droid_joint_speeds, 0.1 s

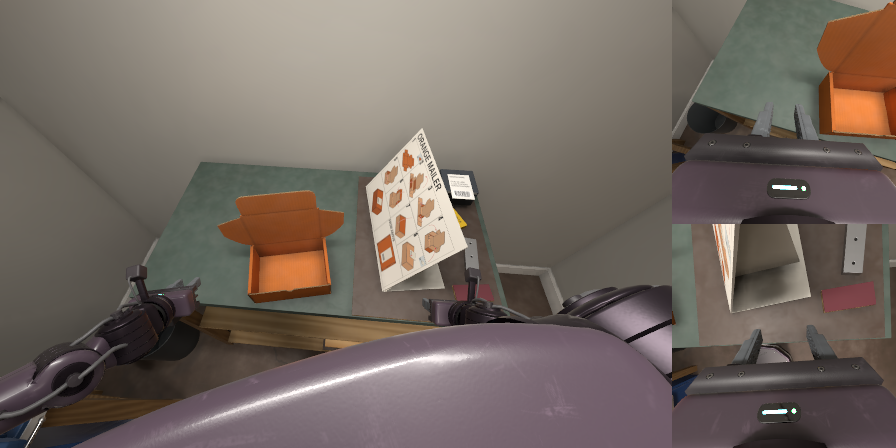R joints -14 90 -68 134 30 -48 87, 241 -329 121, 45 -14 -88, -33 -94 -2, 64. L joints 39 81 -90 125 6 -38 80, 441 260 179, 70 -11 -71, -15 -99 0, 30. Torso joints 943. Base. Head -16 56. Camera 122 -19 782, 54 -15 -83, -27 -96 0

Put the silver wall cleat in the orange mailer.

[-0.02, 0.53, -0.08, -0.26, -0.25, 0.58, 0.73, 0.42, 0.00, 0.00, 0.00, -0.01, -0.01, 0.01, 0.01, 0.73, 0.000, 0.000, 0.000, 0.00, 0.00, 0.00]
